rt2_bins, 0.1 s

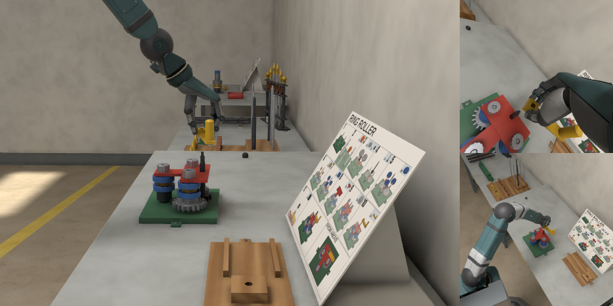R 369 -541 209, 6 3 -100, 40 -92 0, 20, tips 15 29 124, 24 64 125, 6 63 125. Base. Camera -825 -744 437, 97 11 -23, 11 -99 1

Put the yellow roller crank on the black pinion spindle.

0 129 128 128 128 128 128 242 128 128 128 128 128 128 128 128 128 129 128 128
